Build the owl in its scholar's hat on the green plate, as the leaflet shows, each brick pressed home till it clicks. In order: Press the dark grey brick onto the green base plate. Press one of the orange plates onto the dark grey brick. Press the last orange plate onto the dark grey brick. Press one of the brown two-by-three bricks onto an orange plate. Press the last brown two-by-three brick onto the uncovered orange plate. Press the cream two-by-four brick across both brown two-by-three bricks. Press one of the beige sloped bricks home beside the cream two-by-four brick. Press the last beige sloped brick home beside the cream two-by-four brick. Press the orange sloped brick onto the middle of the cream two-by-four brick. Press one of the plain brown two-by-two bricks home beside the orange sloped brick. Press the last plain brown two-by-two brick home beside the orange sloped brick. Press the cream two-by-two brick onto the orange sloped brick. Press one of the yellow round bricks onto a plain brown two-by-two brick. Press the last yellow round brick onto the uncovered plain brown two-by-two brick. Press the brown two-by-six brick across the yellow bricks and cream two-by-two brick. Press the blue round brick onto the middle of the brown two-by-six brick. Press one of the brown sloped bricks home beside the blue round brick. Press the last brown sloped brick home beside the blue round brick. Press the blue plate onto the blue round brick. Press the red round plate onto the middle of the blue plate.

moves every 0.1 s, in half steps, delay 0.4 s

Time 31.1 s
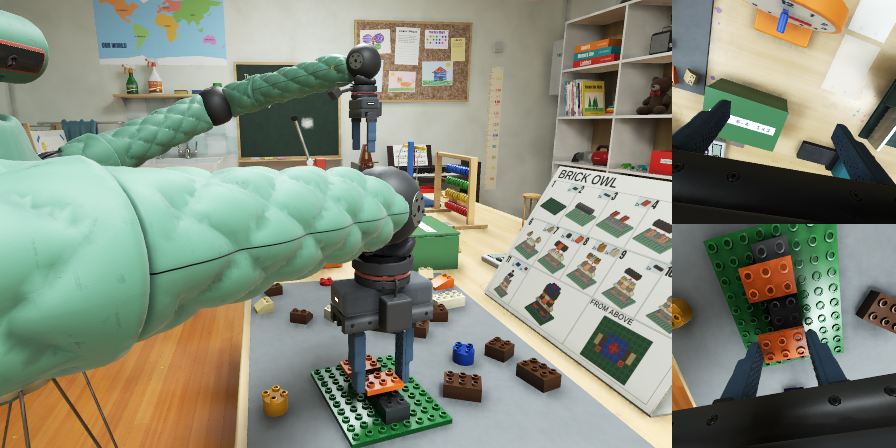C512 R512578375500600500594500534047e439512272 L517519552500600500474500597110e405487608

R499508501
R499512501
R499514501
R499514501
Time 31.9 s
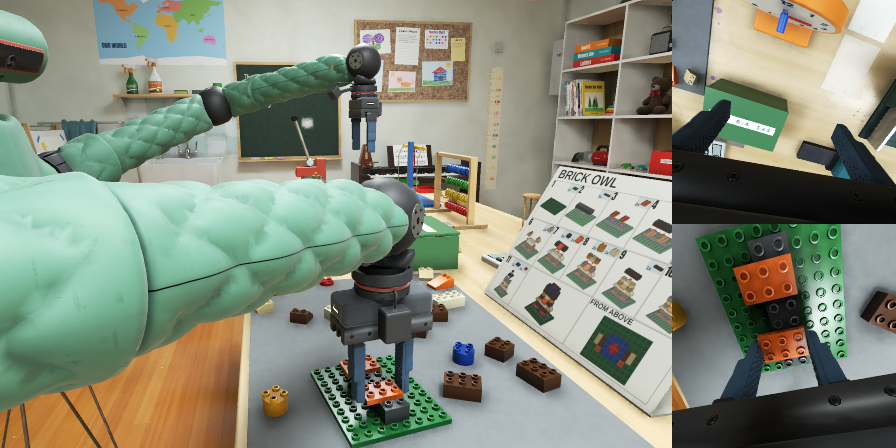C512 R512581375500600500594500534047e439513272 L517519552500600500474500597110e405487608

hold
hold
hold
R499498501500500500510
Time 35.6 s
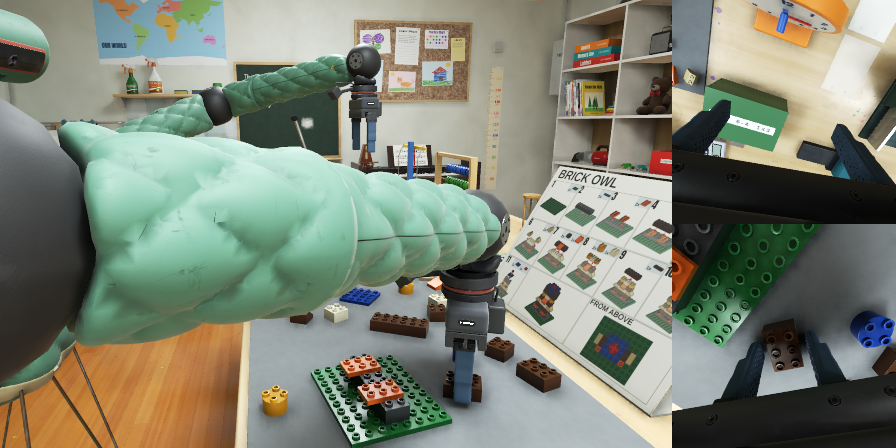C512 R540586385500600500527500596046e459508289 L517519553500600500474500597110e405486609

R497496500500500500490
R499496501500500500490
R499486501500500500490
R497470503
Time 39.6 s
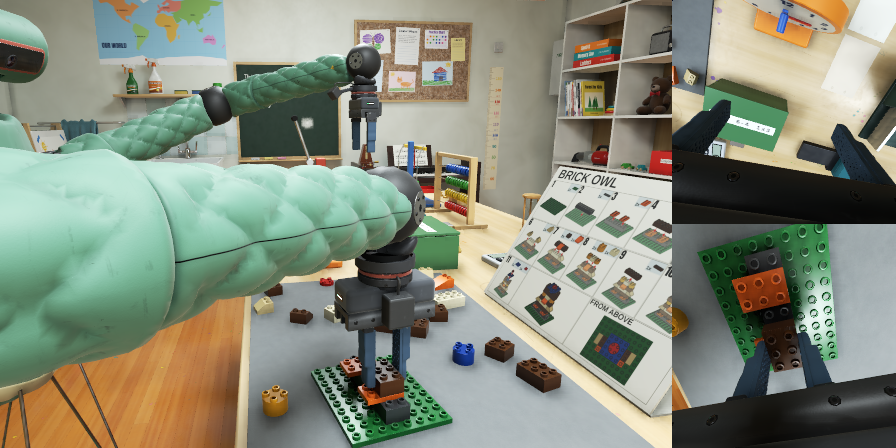C512 R513578378500600500594500534031e441511274 L517519552500600500474500597110e405486608

hold
hold
hold
hold
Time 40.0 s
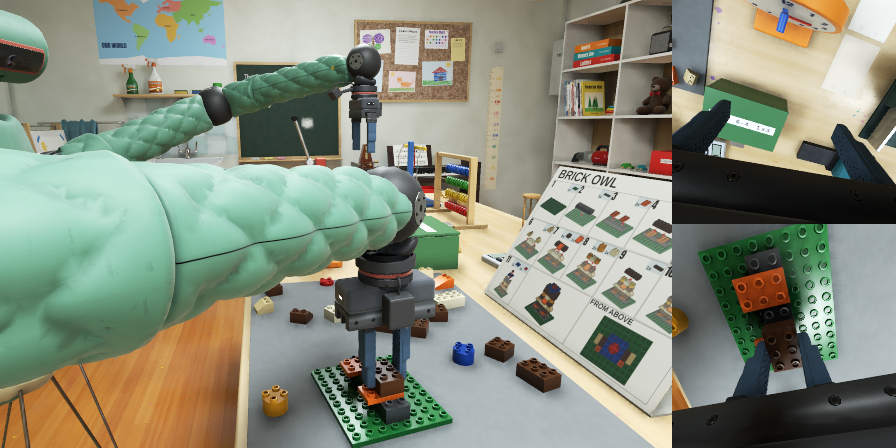C512 R513578378500600500594500534031e442512274 L517519553500600500474500597110e405487608

R499496501
R499496501500502500515
Re510488510
R497496500500500500500
hold
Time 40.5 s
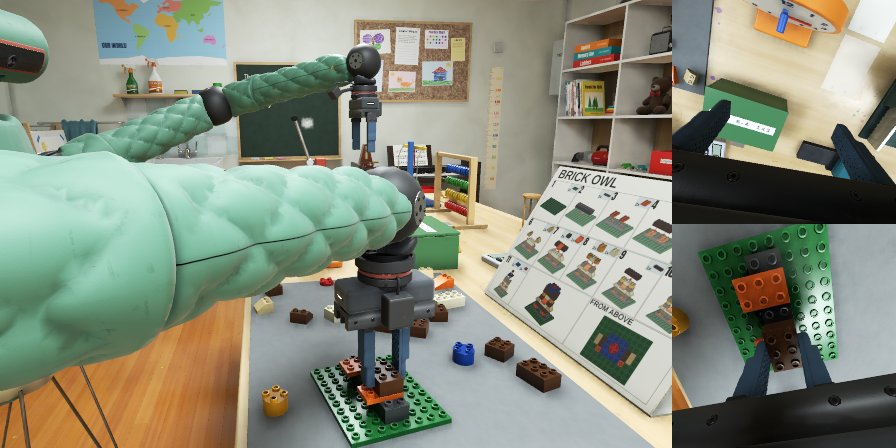C512 R513578378500600500594500534031e441512274 L517519553500600500474500597110e405486609

R497480500
R499452501
R507440504
R520452508
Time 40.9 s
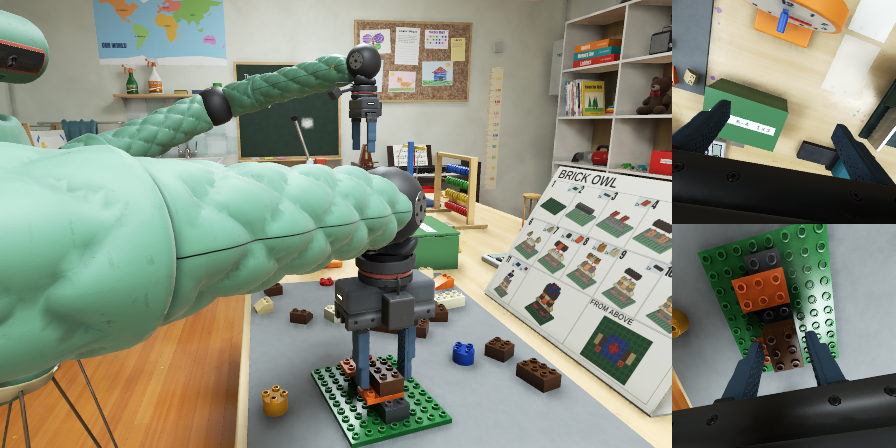C512 R513578378500600500594500533046e441511274 L517519552500600500474500597110e405487608

R543476513500498500500
R573494520500496500500e555472547
R600506526500494500500e574466568
R615514530499494499500e581474574
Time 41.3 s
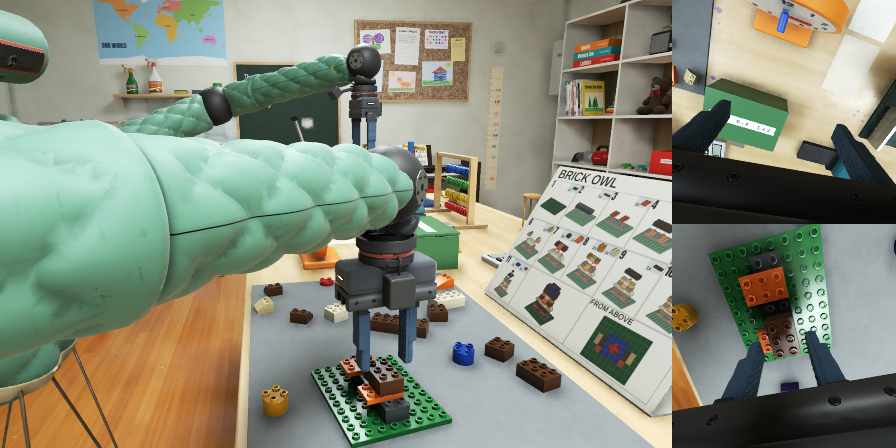C512 R514571378500600500594500533046e441509274 L517519552500600500474500597110e405486608

R620522531499494499500e584486580
R622526531500494497500e586490587
R618524533501494499500e581496589
R608522529501494499500e576506586
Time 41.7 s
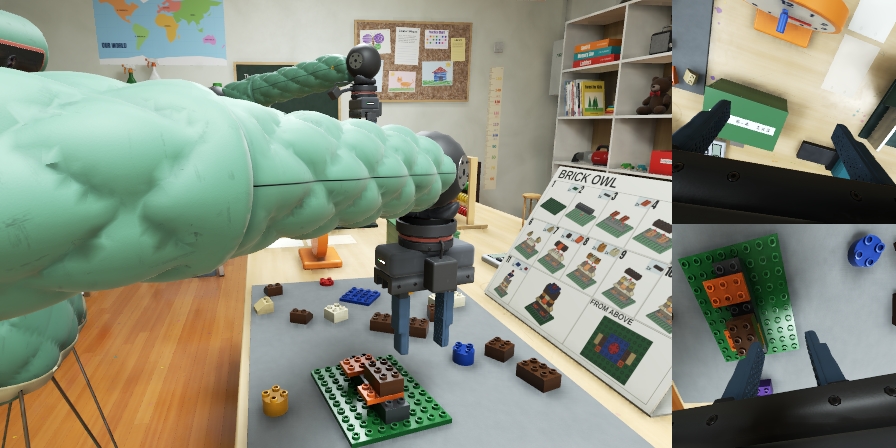C512 R528569382499600500594500535046e450504282 L517519553500600500474500597110e405486608

R588518523500496497500e563506576
R560512516e545508557
R530504509500498497500
hold
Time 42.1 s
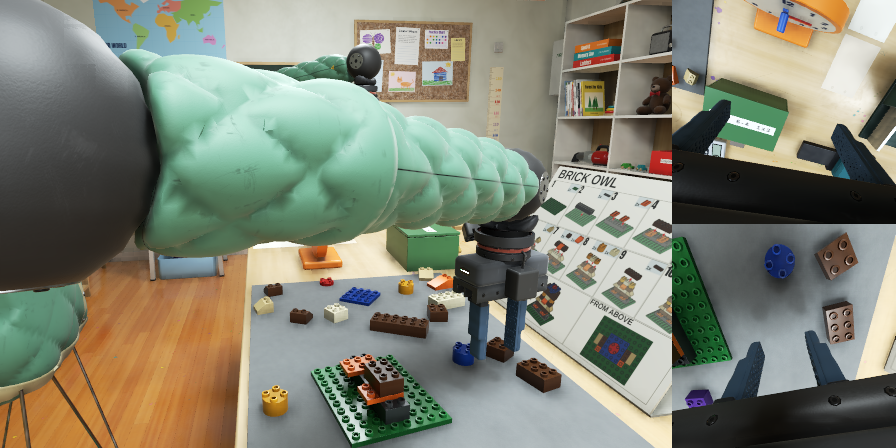C512 R553575388499600500592501539046e465501298 L517519552500600500474500597110e405486608

hold
R497496500
hold
R499506501
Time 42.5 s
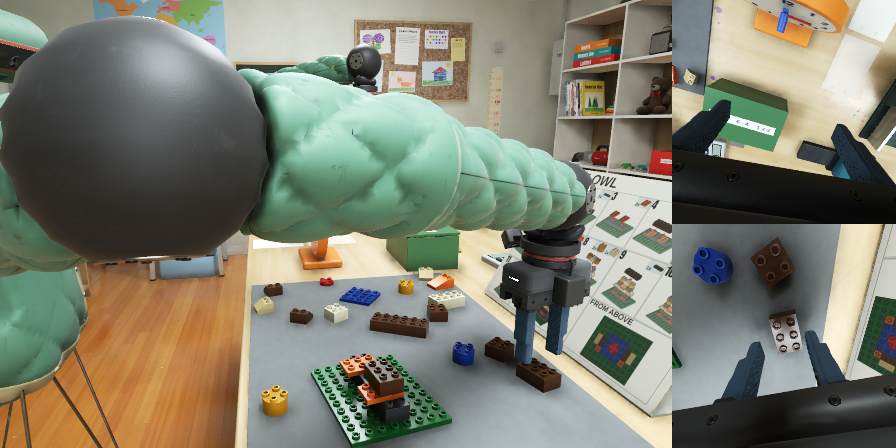C512 R567578392499600500591500541046e473502308 L517519553500600500474500597110e405486609

R497524503
R497536503
R497534500
R497522500
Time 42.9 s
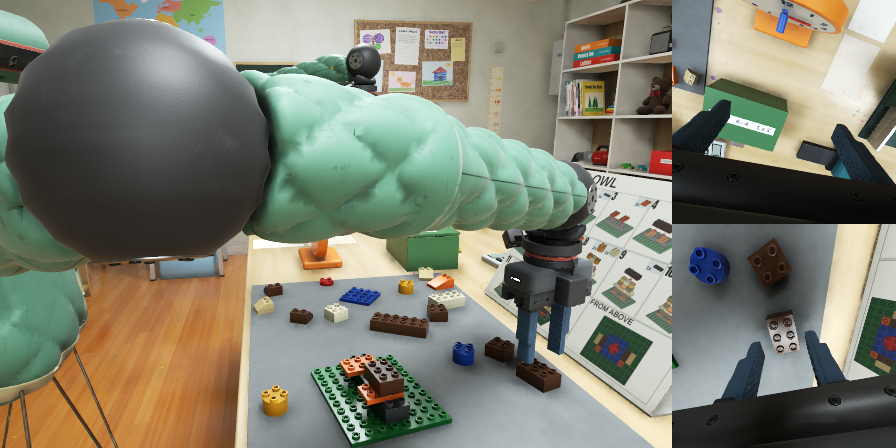C512 R568578392500600500591500542046e473502308 L517519553500600500474500597110e405486609

hold
hold
hold
hold
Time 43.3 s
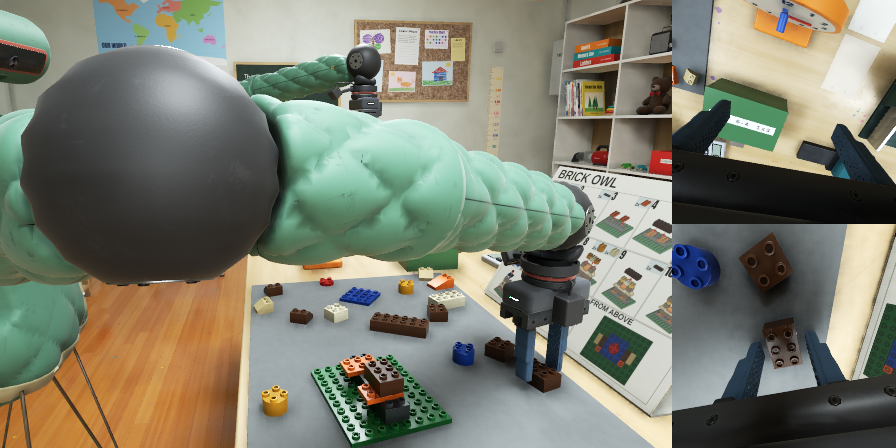C512 R567585392500600500591500542046e474505308 L517519553500600500474500597110e405486609

R499496501500500500460
R499496501500500500460
R499496501500500500460
R497496500500500500463
hold
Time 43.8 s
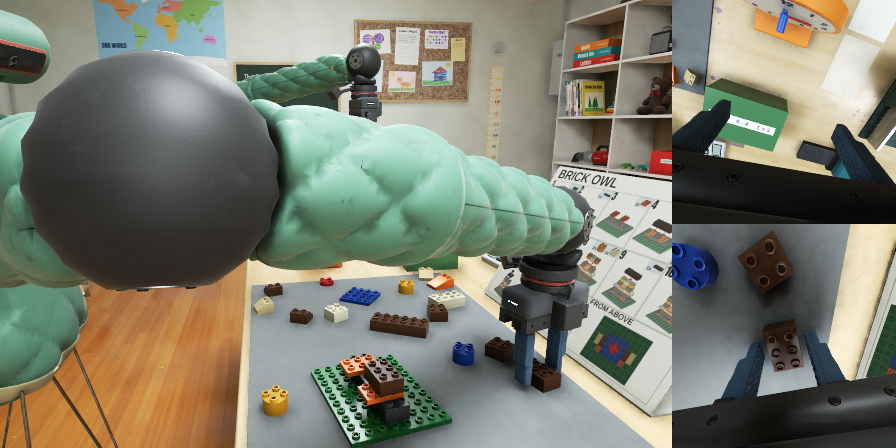C512 R567586392500600500591500542046e474505308 L517519553500600500474500597110e405486609

hold
R499494501
R499482501
R496468502
R483458500
R463456498500502500500e491482495
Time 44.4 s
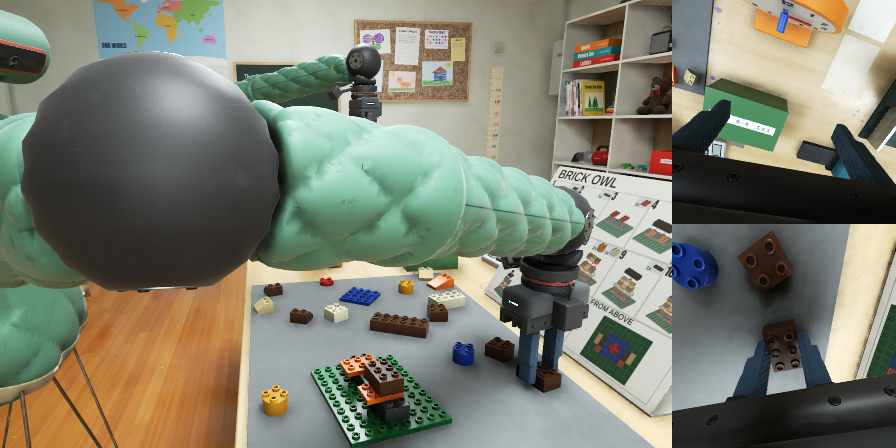C512 R567586392500600500591500542031e474505308 L517519552500600500474500597110e405486609

R432456496500504500500
R402454498500504500500
R381458497499504501500
R368462496499506501500e452496449
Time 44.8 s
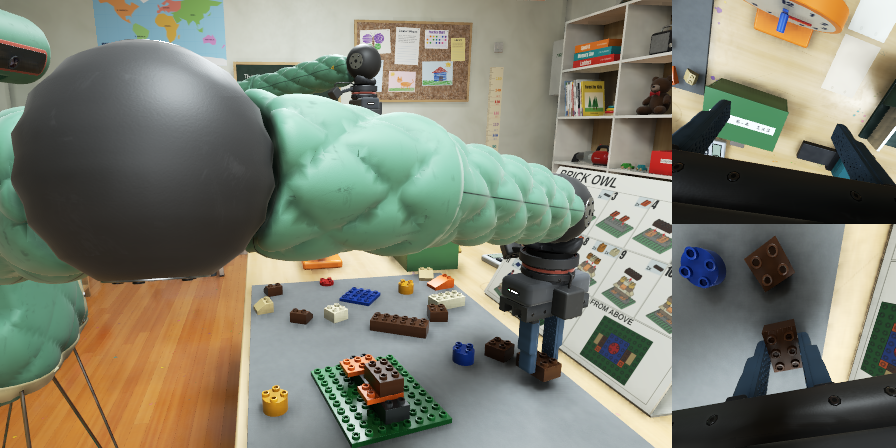C512 R566581392500600501591500542031e473504307 L517519553500600500474500597110e405486609

R363472496499506501500e452498452
R364478498500506503500e452506452
R373486497500506503500e457512456
R390492497e465516464
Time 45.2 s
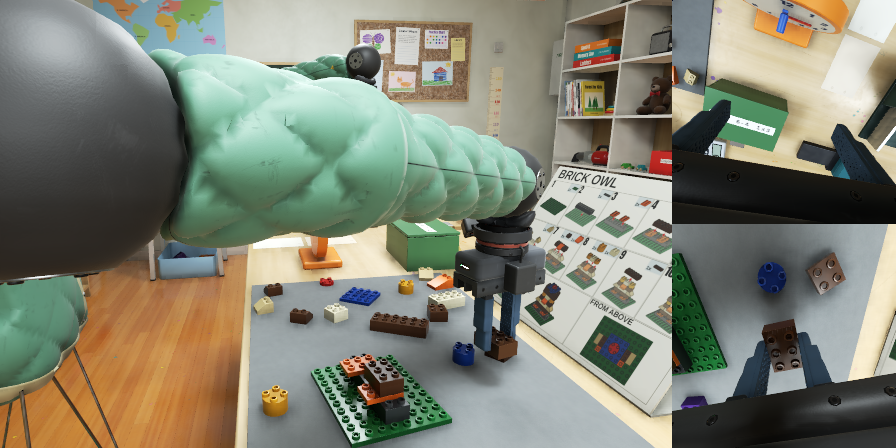C512 R548572391501600500592499539031e464501297 L517519552500600500474500597110e405486609

R414496498499504501500e477514475
R443500499e490506490
R473506502
R492510503501500501500
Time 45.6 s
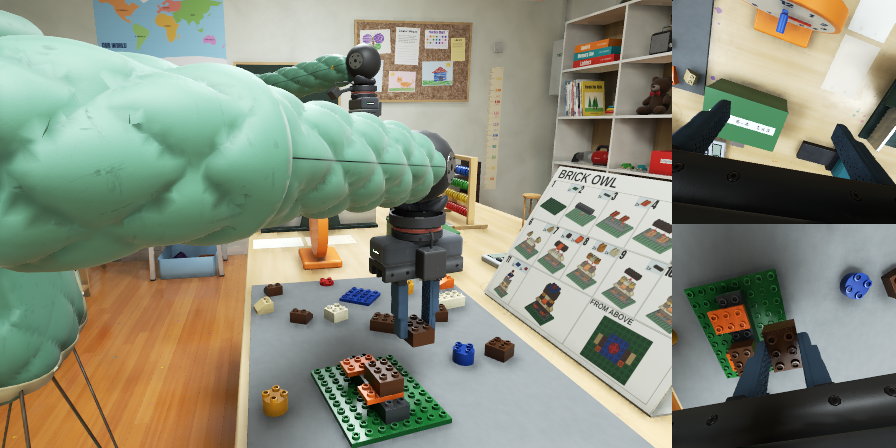C512 R524568390501600500593499535031e452502285 L517519553500600500474500597110e405486609

R496510502
R497508500
hold
hold
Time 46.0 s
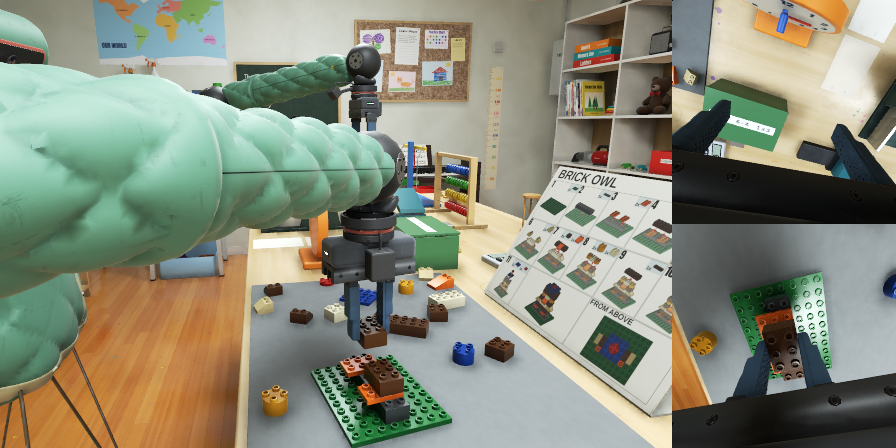C512 R509569390500600500594500533031e447504280 L517519552500600500474500597110e405486608

hold
hold
hold
hold
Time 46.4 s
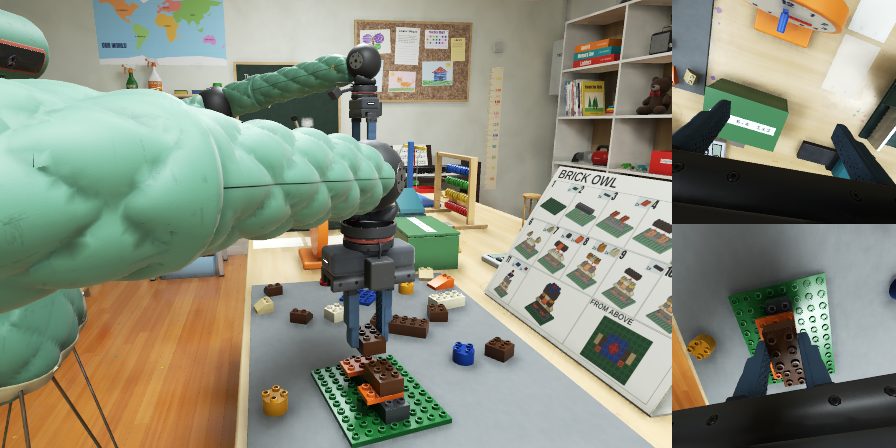C512 R509571390500600500594500533031e447505280 L517519552500600500474500597110e405486608

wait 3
R499508501
R499518501
R497522500
R499518499
R499514499
R497510500
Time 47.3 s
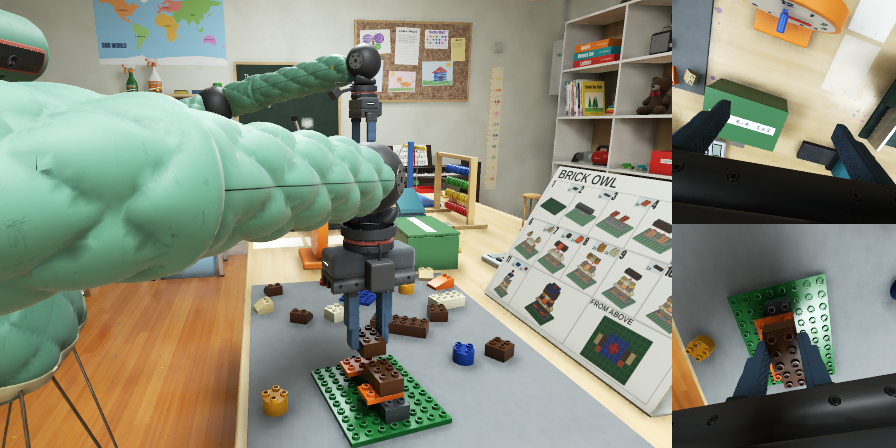C512 R509573390500600500594500533031e447505280 L517519553500600500474500597110e405486608

R497508503
R499508501
R499512501
R499514501
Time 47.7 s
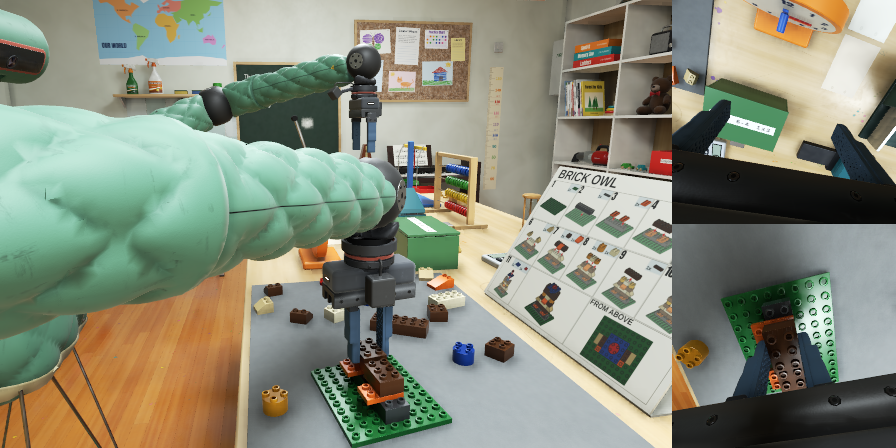C512 R509577390500600500594500533031e448507280 L517519552500600500474500597110e405486608

R499514501
hold
R497506500
R497500500e507494507
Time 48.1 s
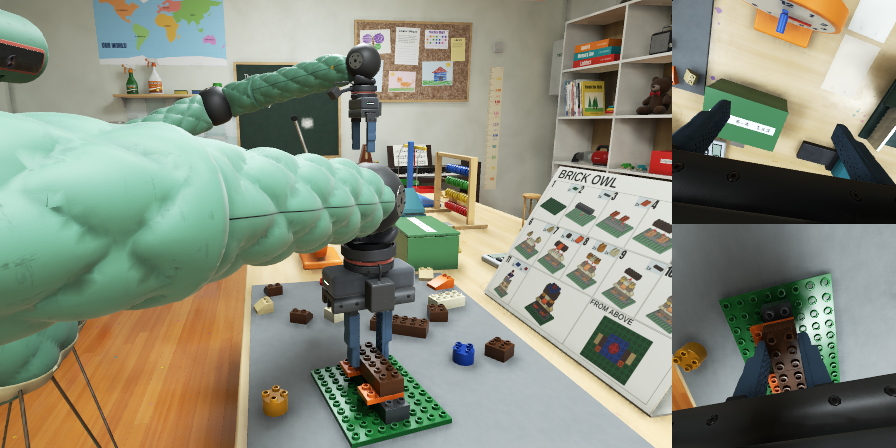C512 R509578390500600500594500533031e448507280 L517519553500600500474500597110e405486608

R497498500
hold
hold
hold
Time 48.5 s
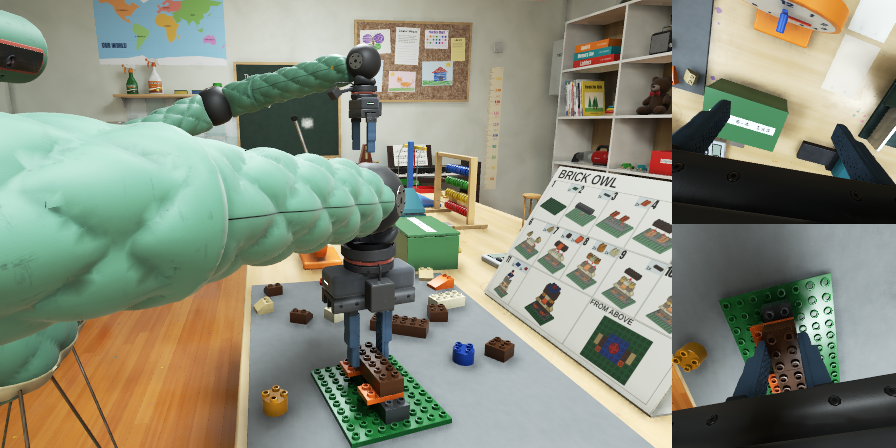C512 R509578390500600500594500533031e448507280 L517519553500600500474500597110e405487608

R499498501499500499515
hold
hold
hold
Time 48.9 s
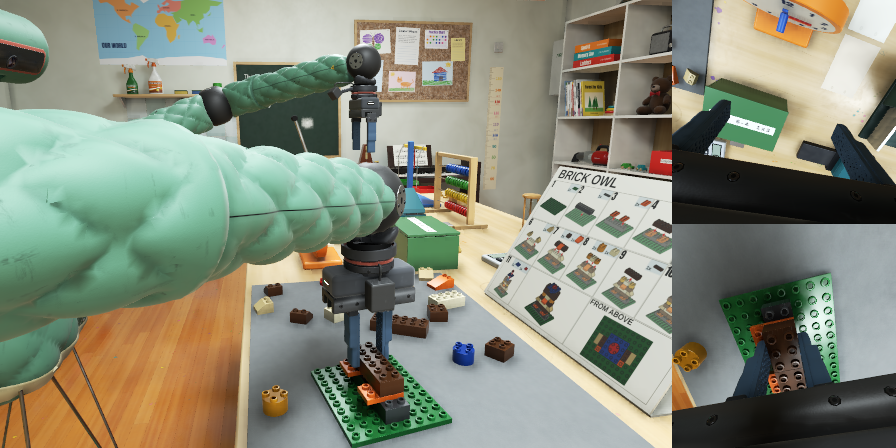C512 R509578390500600500594500533031e448507280 L517519553500600500474500597110e405486608

R496490502
R496464502
R499440504500502500500
R507442515500510500500
R518462534500520500500e535466539
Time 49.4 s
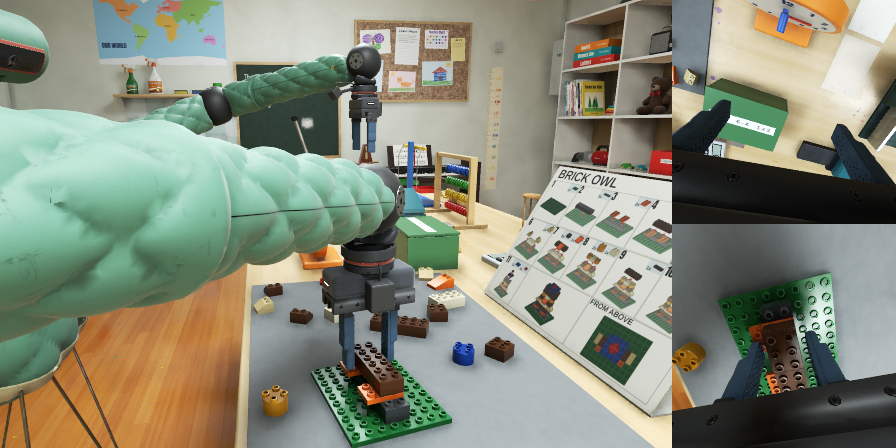C512 R509578390500600500594500533046e448507280 L517519552500600500474500597110e405486608

R537480563500538500500e562456568
R556494592500556500500e584452594
R568506614500570500500e597454615
R572512621500576500500e599460631
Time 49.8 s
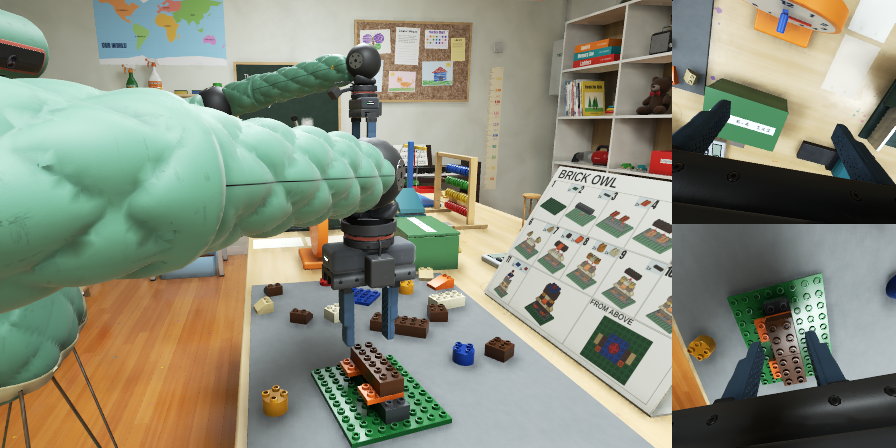C512 R510569391500600500595500531046e448504281 L517519552500600500474500597110e405486609

R575518624500580500500e595470638
R578522627501580499500e590480644
R577524628500580497500e584488649
R575522624500578497500e574496648
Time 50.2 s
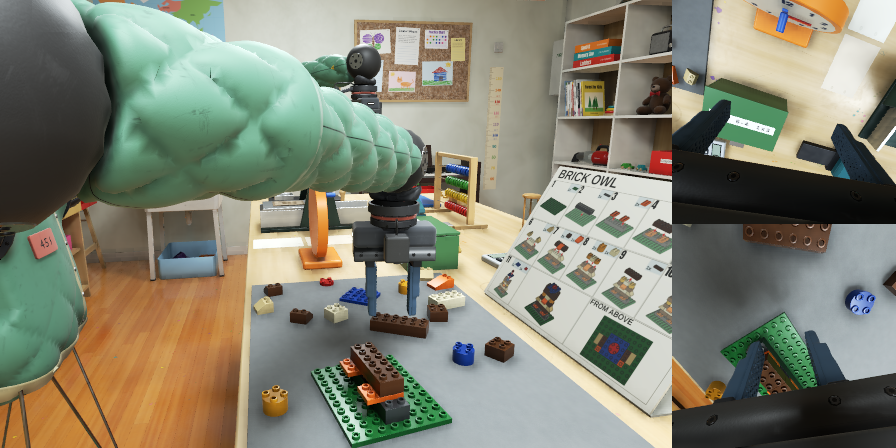C512 R521568408500600500600500494046e462494297 L517519553500600500474500597110e405487608

R572522619500576497500e566504646
R565520603501566499500e553512630
R547512575501548499500
R527508545501530499500
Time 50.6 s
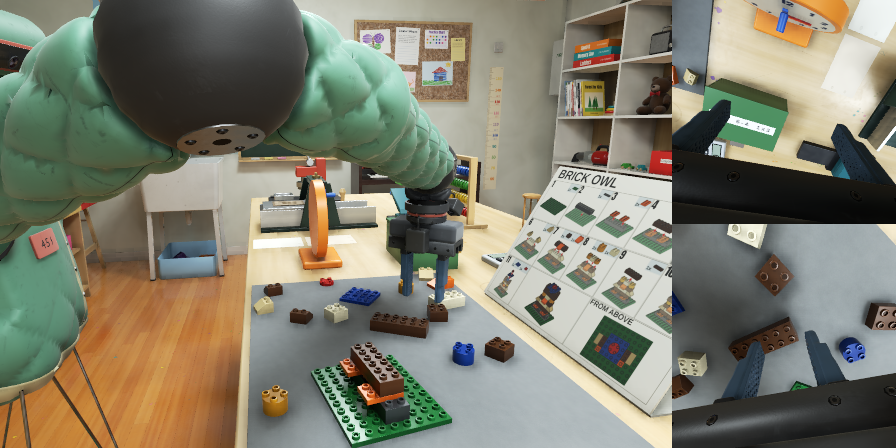C512 R537573434499600499581500441046e479488325 L517519553500600500474500597110e405486608

R512500520500516497500
hold
R500496497501500499500
hold
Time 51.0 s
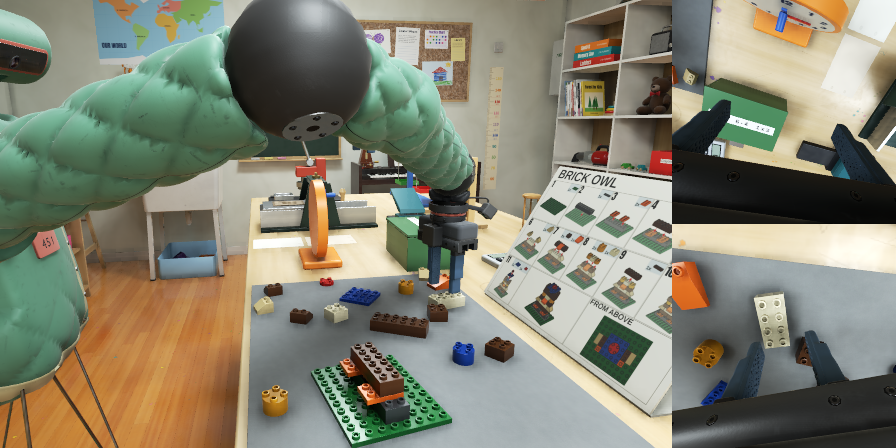C512 R549577455499600499548500412046e489488350 L517519553500600500474500597110e405486609

R500502497
R500516497
R498532496
R498536496
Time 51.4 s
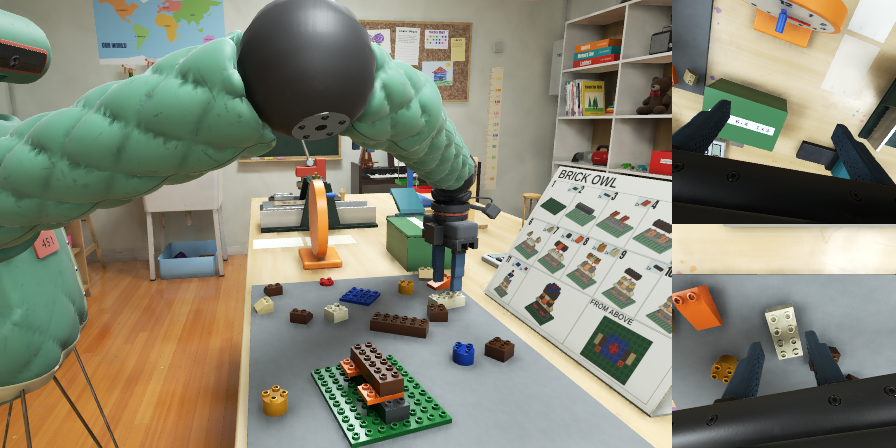C512 R552578459500600499539500408046e490488353 L517519553500600500474500597110e405486609

R497530497
R499516499
hold
hold
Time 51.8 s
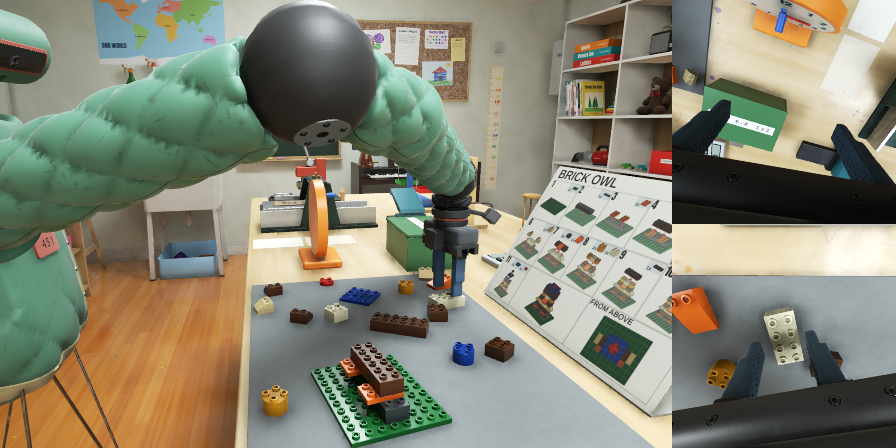C512 R552581459500600500539500408046e491490353 L517519553500600500474500597110e405486609

hold
hold
hold
R498498496
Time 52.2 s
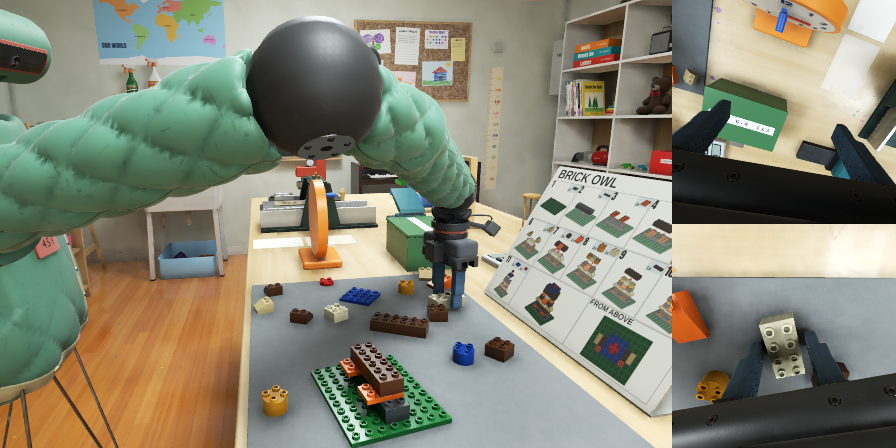C512 R552586459500600500539500408046e492492353 L517519553500600500474500597110e405486609

hold
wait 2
R499496499500500500460
R499496499500500500460
R497496497500500500460
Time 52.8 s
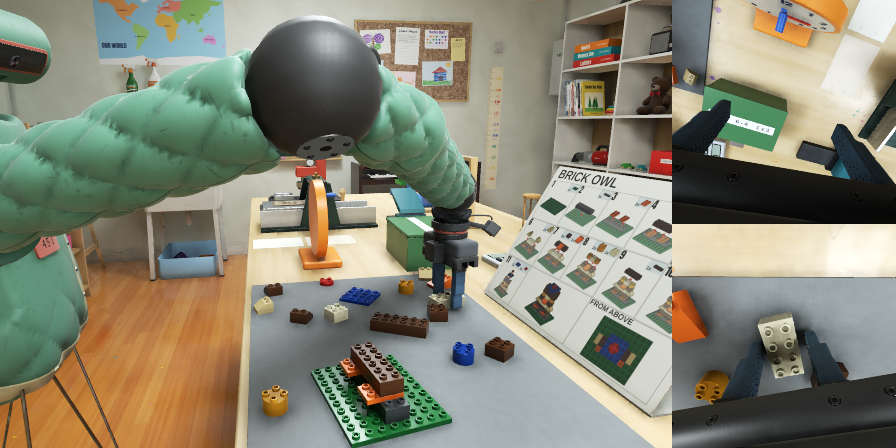C512 R552586458500600500539500408046e491492353 L517519553500600500474500597110e405486609

R497498497500500500463
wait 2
R499478499
R500444497
R496424490500496500500e492476500
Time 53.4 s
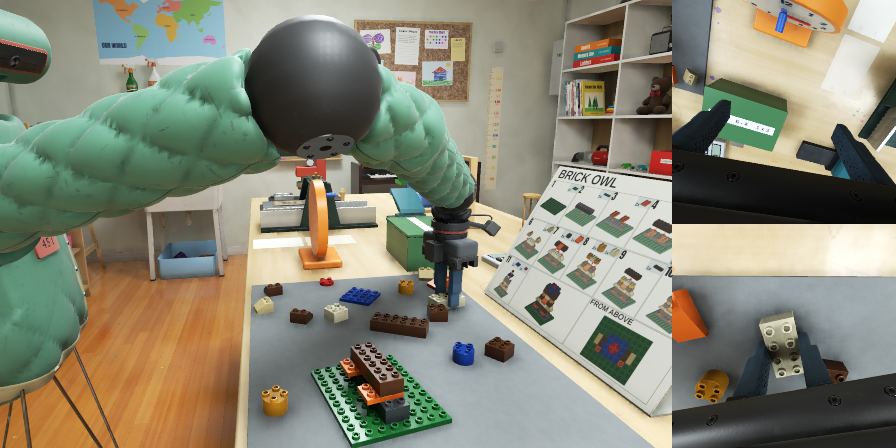C512 R552586458500600500539500408031e491492353 L517519553500600500474500597110e405486609

R487430479500490500500
R473448455500476500500
R462462427500460500500
R450472402500446500500
R441480391501438501500e462514398
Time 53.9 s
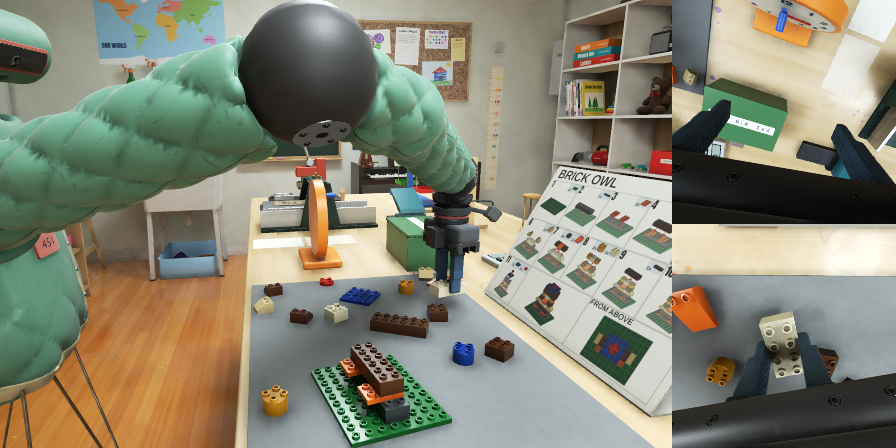C512 R552577458500600500540500408031e490488351 L517519553500600500474500597110e405486609

R434484384500432503500
R434488384499432501500
R435496386499434501500
R435498383500432500500e440538395
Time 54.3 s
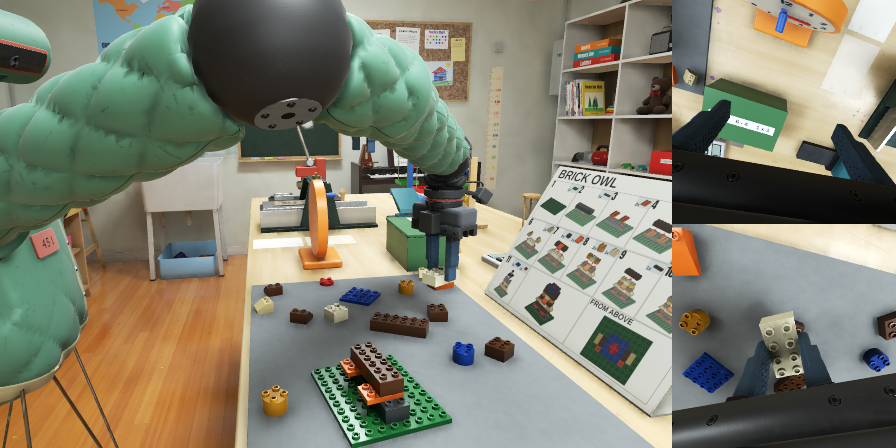C512 R546569447501600500558499418031e483485336 L517519553500600500474500597110e405486609

R435500383500432500500e432540397
R435500386499434501500e431544404
R437502390499436501500e430548411
R441504397499440501500
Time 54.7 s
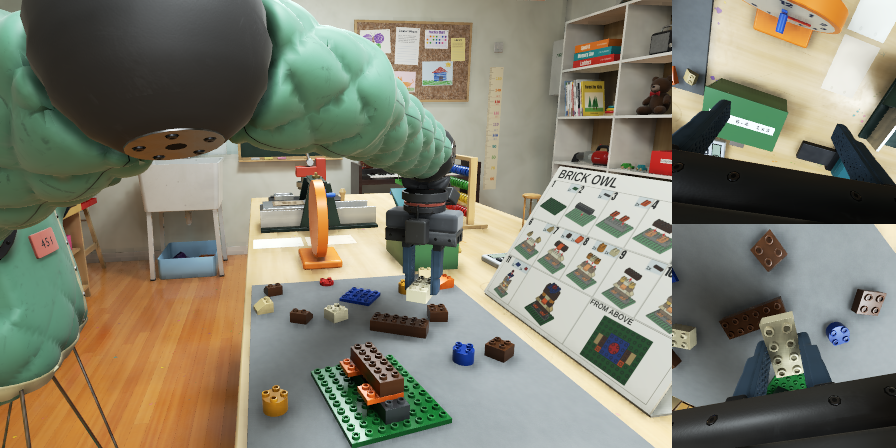C512 R533567424500600500589500454031e471490311 L517519553500600500474500597110e405486609

R451504418499452501500
R466504443499466501500
R482502469499480501500
R493502490
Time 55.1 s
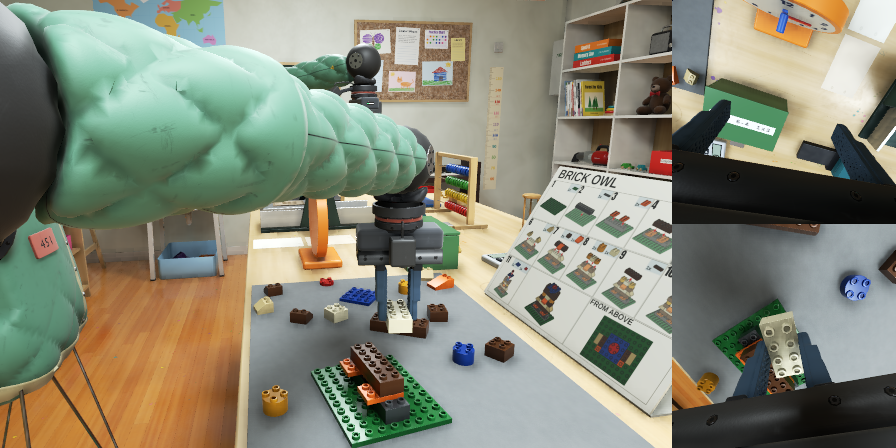C512 R518567397501600500600499507031e454499288 L517519552500600500474500597110e405486609

R497502500
R499504501
R497502500
R497500500
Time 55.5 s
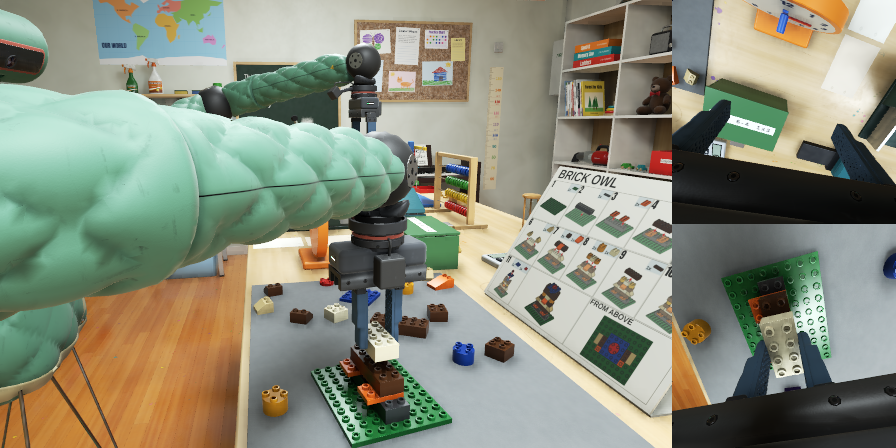C512 R511569384500600500594500533031e444507277 L517519552500600500474500597110e405486609

hold
hold
hold
hold
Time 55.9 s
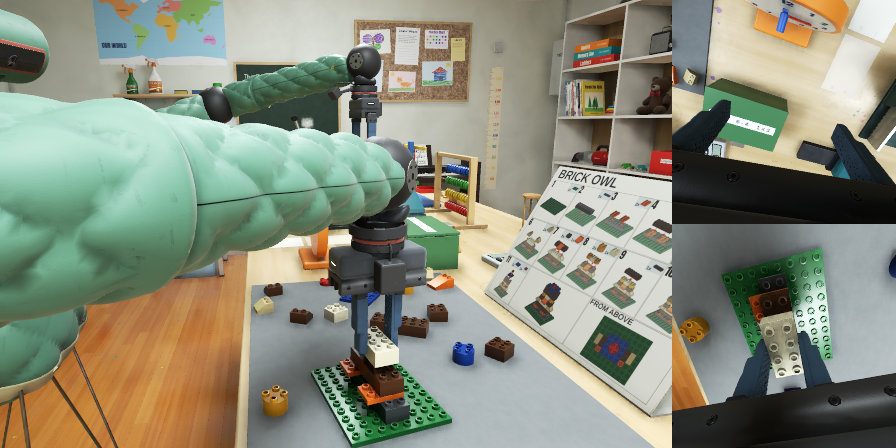C512 R511570383499600500594501533031e444507277 L517519552500600500474500597110e405486608

hold
R497496503
hold
R497496503
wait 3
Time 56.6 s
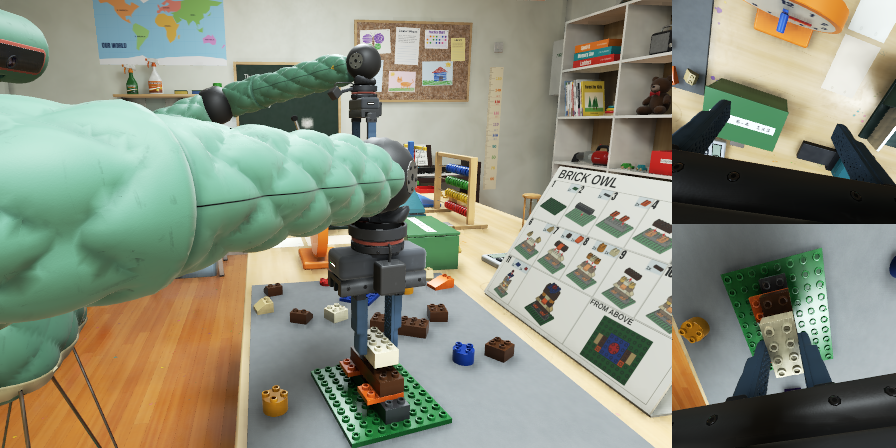C512 R511570384500600500594500533031e444507277 L517519552500600500474500597110e405486608

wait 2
R499500501
R499504501
R497508500
R496508502
R496510502
R499512501
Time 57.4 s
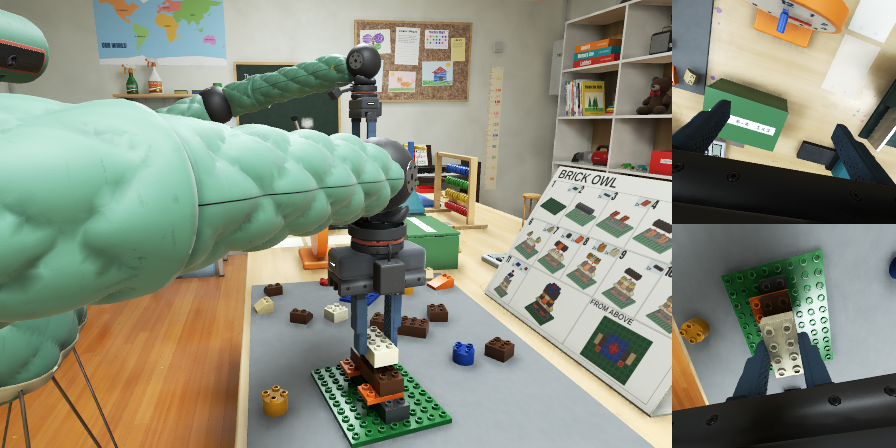C512 R511570384500600500594500533031e444507277 L517519552500600500474500597110e405486608

R499516501
R499518501500500500500
R499522501e510498507
R497522500
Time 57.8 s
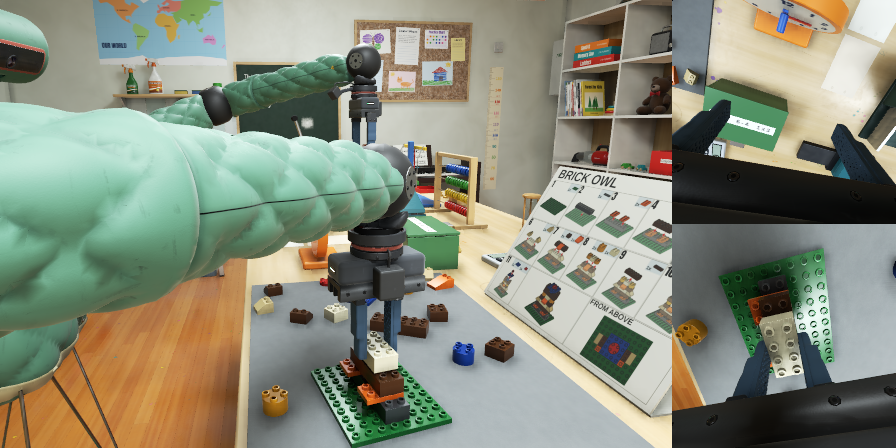C512 R511572384500600500594500533031e444508277 L517519552500600500474500597110e405486608

R497524500
hold
R497512500
R497500500
